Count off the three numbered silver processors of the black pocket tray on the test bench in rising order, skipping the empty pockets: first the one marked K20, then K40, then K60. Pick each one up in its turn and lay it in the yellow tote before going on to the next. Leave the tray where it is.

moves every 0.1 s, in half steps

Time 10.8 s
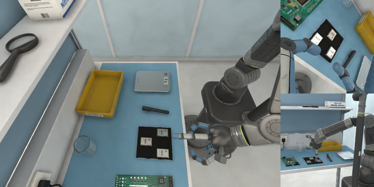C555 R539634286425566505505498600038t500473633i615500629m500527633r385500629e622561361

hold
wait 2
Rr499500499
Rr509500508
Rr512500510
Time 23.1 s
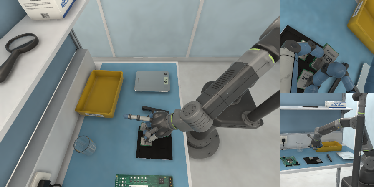C555 R497647309435574517523499597029t500480634i615500629m500525632r520500594e608566347

R417500606504520511500
R415498606504520511500
R415500606504520509500
R417500606502520510500
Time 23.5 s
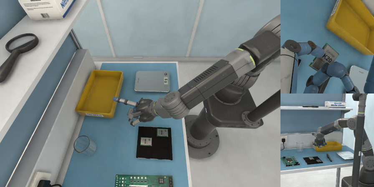C555 R482646327433569526535499594029t500480634i615500629m500525632r520500594e602568345

R417502606502520508500
R417502606502520508500
R415502606501518506500
R415504606501518504500
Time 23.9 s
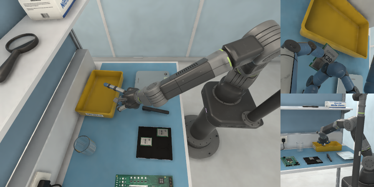C555 R467647346434567534546500589029t500481634i615500629m500525632r520500594e593572344

R415506606500518502500
R417506606500520502500e421536522
R417506606500520502500e417540535
R415506606500520500500e414544547
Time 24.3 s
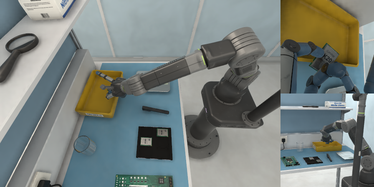C555 R453648364438566542556500583029t500480634i615500629m500525632r520500594e580578347

R415508606500518500500e413552554
R415508606500518500500e413560558
R420508601500518502500e416566561
R425506594500518502500e422572558
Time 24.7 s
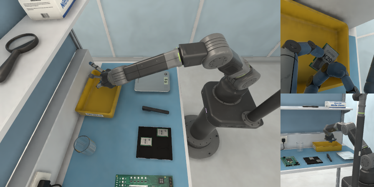C555 R438649382443566549565499576029t500480634i615500629m500525632r520500594e565588356

R437504582500514502500e435570551
R448504565500512502500e447566541
R464502546
R477502529500506502500
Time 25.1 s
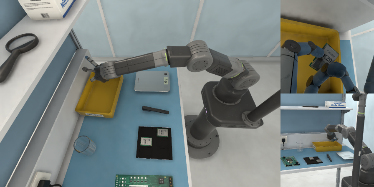C555 R430650393447566553570500571029t500480634i615500629m500525632r520500594e555599364

R489500514
hold
hold
hold
hold
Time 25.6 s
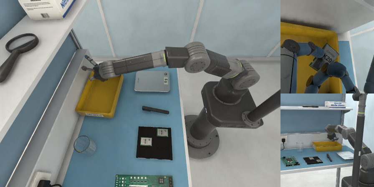C555 R429650394447566553571500571028t500481634i615500629m500525632r520500594e553602365

R500506500
R500518500498498498500
R500538500497498494500
R498554500495498493500
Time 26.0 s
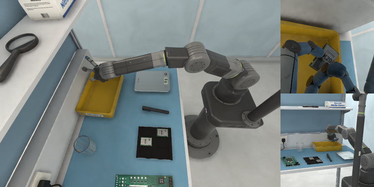C555 R429652394447566553570500571029t500480634i615500629m500525632r520500594e553602365

R498568498493500493500
R498570498493500493500
R498562498493500495500e487524515
R500550498
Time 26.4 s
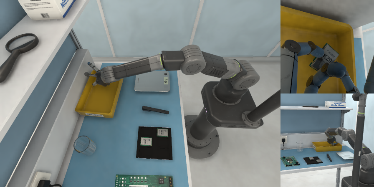C555 R428664393450571550570500571029t500480634i615500629m500525632r520500594e550607367

R500538500498500498500
R500532498
R500526500
R500518500
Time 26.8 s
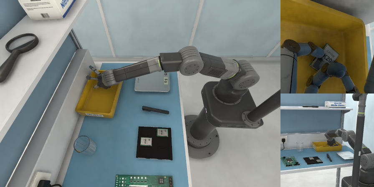C555 R428670393450572549570500571028t500481634i615500629m500525632r520500594e549609367

R500512500
R500508500
hold
hold
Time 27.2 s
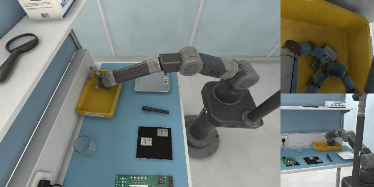C555 R428672393450572549570500571029t500480634i615500629m500525632r520500594e549609367

hold
Rt500498499m500501499
Rt500498500m500503501
hold
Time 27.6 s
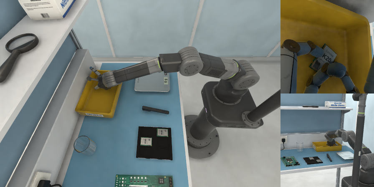C555 R428672393450572549570500571031t500479633i615500629m500526632r520500594e549609367

Rt500497501m500500501
R500502500t500497501
Rt500498501m500499500
Rt500499501m500499500
R500500500t500499502m500499501
hold
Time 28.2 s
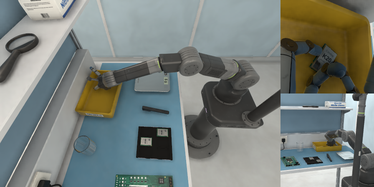C555 R428672393450572549570500571034t500475636i615500629m500525634r520500594e549609367

Rt500499502m500499500
Rt500499502m500499501
Rt500499502
Rm500499501
Rt500499500
R500494500t500498500m500499500
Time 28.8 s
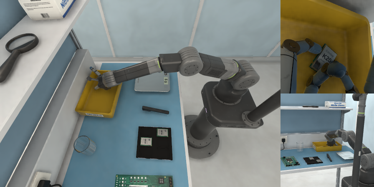C555 R428672393450572549570500571035t500474639i615500629m500525635r520500594e549609367

R500486500
R500470500t500499500m500499501
R500456500
R500434500503500504500m500499500
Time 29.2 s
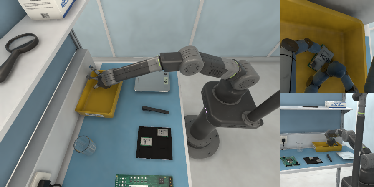C555 R428668393450572549570500571036t500472638i615500629m500524635r520500594e550608368

R504416497507500507500t500501500m500499501
R518400486508496509500
R535394473507494507500
R559404456505490503500m500500501
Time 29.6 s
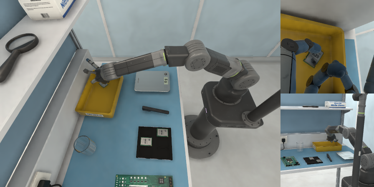C555 R431652392447568551569500572034t500473638i615500629m500523636r520500594e555599367

R576420440502486500500t500501499m500501501
R589432434500484498500e592398482
R592438429497484496500m500501501
R585446436497486496500t500500501
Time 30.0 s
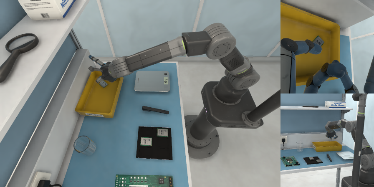C555 R444639381442567546562500578034t500474637i615500629m500524637r520500594e570581364

R573454445497488496500m500501501
R553466459499490496500t500499502m500501501
R535478473500494498500t500499502
R518488486t500499502m500501501
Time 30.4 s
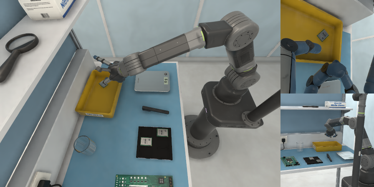C555 R455633373440568542557499582036t500473640i615500629m500525638r520500594e581573364

Rt500499501m500501501
R502498498t500499501
Rm500501501
Rm500501501
R502500500t500501496m500501493r488500527
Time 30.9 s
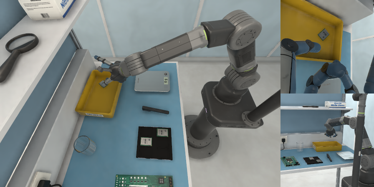C555 R456632372440569542557500582038t500472641i615500629m500526640r520500594e582573364

R509500494500498500500t500500493r430500558
R520500486500496500500r372500535
R539500470500492498500r379500508
R558500454498488498500t500501498
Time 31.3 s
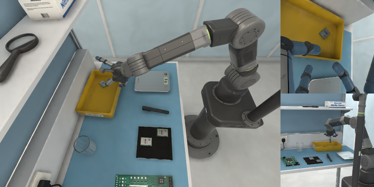C555 R459632370440569540555499583038t500472634i615500629m500526633r416500648e584571364

R579500438498484498500t500502498
R594502429498482498500t500500498r489500491
R603502421500482498500t500501497r495500496
R605502420500482498500t500499500
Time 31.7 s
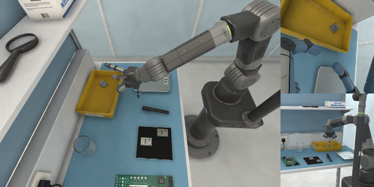C555 R474632359436569533547500589037t500474632i615500629m500527632r386500630e598565365

R603500421500482500500
R598500426500482500500t500499501
R585502434500484500500
R570502450500488498500
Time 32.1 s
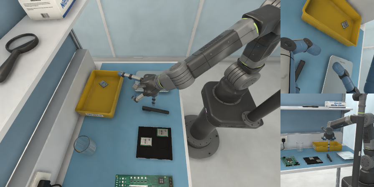C555 R491632346433569527537500593038t500473633i615500629m500527632r385500629e611561367

R548502464500492498500
R530500478
R514500487498498500500
R507500495
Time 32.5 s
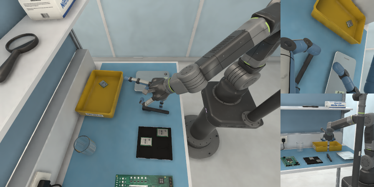C555 R497632341432569524533500594038t500473633i615500629m500527632r385500629e616561368

hold
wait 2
Rr496500496
Rr505500504
Rr512500510
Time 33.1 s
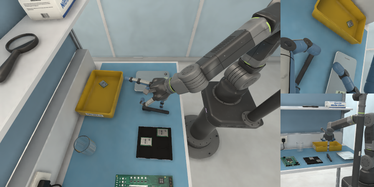C555 R498632341432569523533501594038t500473633i615500629m500527632r387500631e616561368

hold
Rr513500509
Rr513500508
Rr514500508
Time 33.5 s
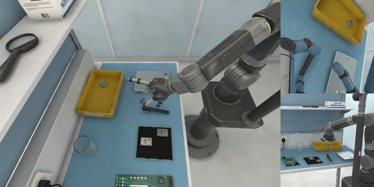C555 R498632341432569523533501594038t500473633i615500629m500527632r404500643e616561368

Rr514500507
Rr514500506
Rr515500506
Rr515500505
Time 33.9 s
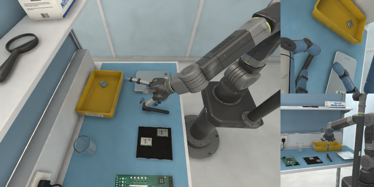C555 R498632341432569523533501594038t500473633i615500629m500527632r420500650e616561368

Rr515500504
Rr515500504
Rr515500503
R504502497r515500502
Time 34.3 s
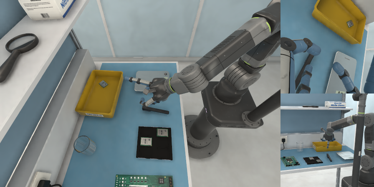C555 R498632341432569523533501594038t500473633i615500629m500527632r438500655e616561368

R509502492500498500500r516500501
R517506484502496500500r516500501
R526508479500494500500r515500500
R539514470500492500500r515500499
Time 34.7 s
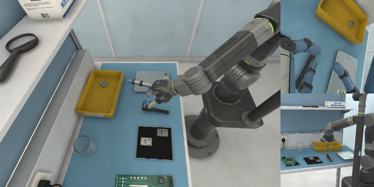C555 R501634338431569522531500595038t500473633i615500629m500527632r457500656e618561369

R550516464500490500500r515500498
R558518454500490502500r515500498
R564520451500488502500r515500497
R567522448500488502500r515500496
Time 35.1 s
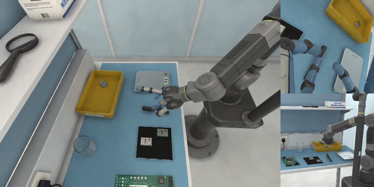C555 R511637330429568518525501597037t500474633i615500629m500527632r474500653e623560370

R569522448502486500500r515500496
R569524446502488500500r514500495
R567526446500488500500r514500494
R565528445500488500500r514500494
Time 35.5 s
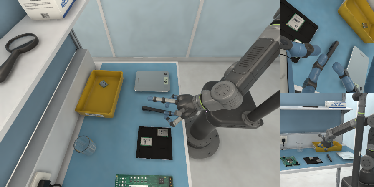C555 R522641321428568513517500598038t500473633i615500629m500527632r491500647e627560371

R563532445500486500500r513500493
R556538442502486498500r513500492
R542546445501486494500r512500492
R510554457499490486500r512500491
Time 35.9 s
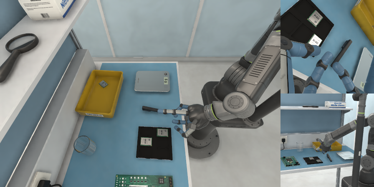C555 R532647312428569507509499600038t500473633i615500629m500527632r506500638e627560371

R477558474499494482500r510500491
R453560489496498480500r508500493
R446558496496498480500r505500494
R453552501497500482500r504500495
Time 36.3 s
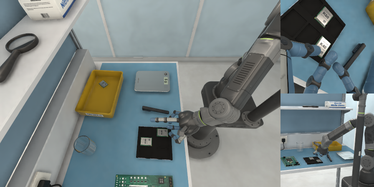C555 R525658309436577505508500600038t500473633i615500629m500527632r516500630e617561365

R462544501497498486500r502500496
R474534503498500490500r502500496
R482528503r502500496
R488522500497500496500r502500496
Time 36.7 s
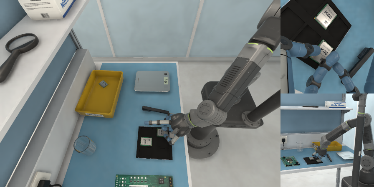C555 R520664309441581504507500600038t500473633i615500629m500527632r518500625e610562362

R490520502497500496500r502500496
R492518502r501500496
R492518502499500496500r501500496
R494516501r501500496
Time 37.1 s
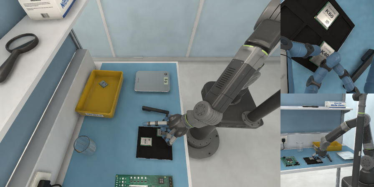C555 R519667309443582503507501600038t500473633i615500629m500527632r520500620e607563361

R494514501499500496500r501500496
R496512501r501500496
R496510501r501500496
R498508498r501500496
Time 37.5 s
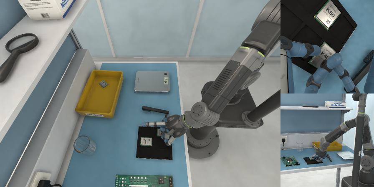C555 R518669310444583503508501600038t500473633i615500629m500527632r521500615e605563360

R498506498500498498500r501500496
R500504498r500500496
R500504500r500500496
Rr500500496
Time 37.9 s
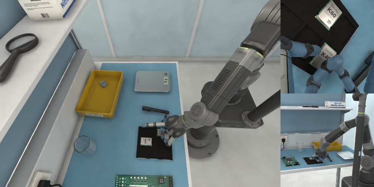C555 R518670309445583503507501600038t500473633i615500629m500527632r522500610e605564360

Rr500500495
Rr500500495
Rr500500495
Rr500500495
Rr500500495
Rr500500495
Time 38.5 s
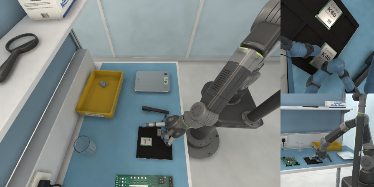C555 R518670309445583503507501600038t500473633i615500629m500527632r522500601e605564360

Rr499500496
Rr499500496
Rr499500496
hold
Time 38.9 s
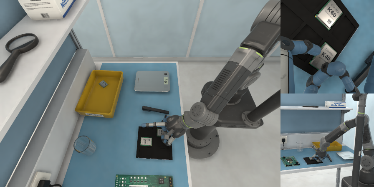C555 R518670309445583503507501600038t500473633i615500629m500527632r521500596e605564360

hold
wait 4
R498502500500502500500
R498504500498502502500
R498508500
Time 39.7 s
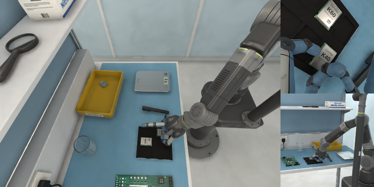C555 R518671309444583503508502600038t500473633i615500629m500527632r521500595e604564360

R500508500
R500508498
R500508498
R500508500
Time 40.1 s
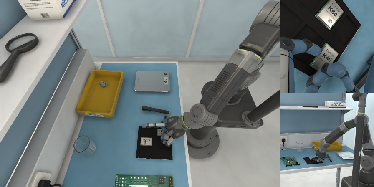C555 R518672309444583502508502600038t500473633i615500629m500527632r521500595e604564360

R500508500
R500506500
R500506500
R500508500
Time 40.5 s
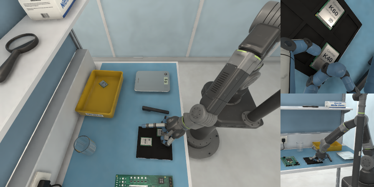C555 R518673309444583502507502600037t500473632i615500629m501526632r521500595e603564359

R500500500
hold
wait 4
R500498500
hold
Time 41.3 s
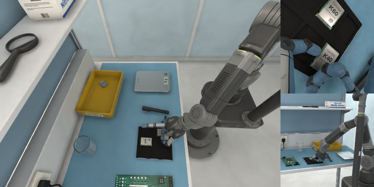C555 R518673309444583502507502600037t500473632i615500629m500527632r521500595e603564359

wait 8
Rt500501502m500499501
hold
Rt500502501m500497498
R500500500t500501500m500499500
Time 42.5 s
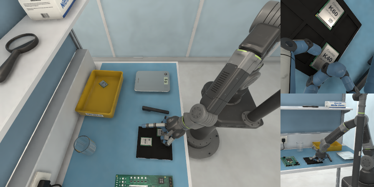C555 R518672309444583502507502600035t500475634i615500629m500525632r521500595e604564359

Rt500500501m500499501
Rm500497498
Rt500501502m500497499
hold
Rt500501502m500497499
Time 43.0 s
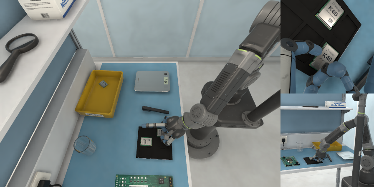C555 R518672309444583502507502600032t500476635i615500629m500524632r521500595e604564359

Rt500504498m500497498
Rt500504498
Rt500503499
Rt500503499
hold
R500498500t500503499
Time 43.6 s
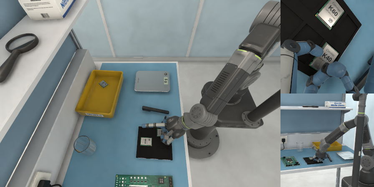C555 R518672309444583502507502600029t500479634i615500629m500524632r521500595e604564359

R500494500
R500486500t500503499
R500478500
R500470500
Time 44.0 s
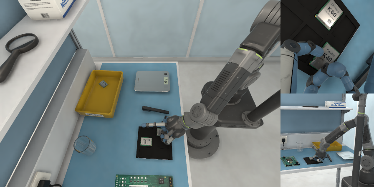C555 R518671309444583502507502600029t500479635i615500629m500524632r521500595e605564360

R500462500
R500448500501500504500
R498434502501500506500
R491416508502498510500
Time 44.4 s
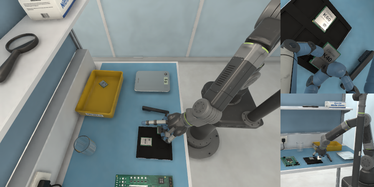C555 R518663309442582502507502600028t500480635i615500629m500524632r521500595e609562362

R477406517503496514500
R448416535501490516500
R421442554501486516500
R400470571499482515500
